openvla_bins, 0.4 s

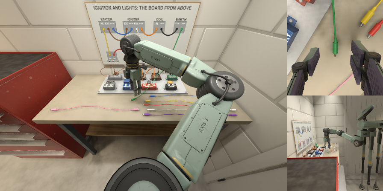R -53 -34 569, 0 73 68, 56 56 -60, 51. Base. Head 0 43. Camera 442, 0 -73 -68

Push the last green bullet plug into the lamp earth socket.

128 132 132 128 129 129 56 128 128 128 128 128
